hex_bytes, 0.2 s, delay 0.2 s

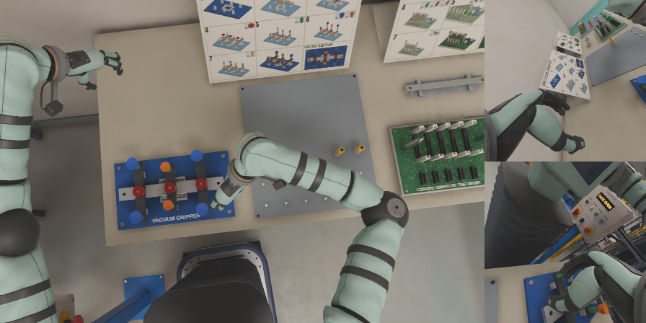R -37 912 68, -1 100 0, -74 0 -67, 40, tips 13 13 104, 20 65 105, 5 65 105. L -300 746 311, 0 100 0, -79 0 -62, 50, tips 13 -8 105, 20 -71 106, 5 -71 106. Base. Camera 1042, 0 99 17, 100 0 0

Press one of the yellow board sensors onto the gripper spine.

8745B485380A80898381A800800800800800800800800800800800800800800800612800800800800800800800800800800800800
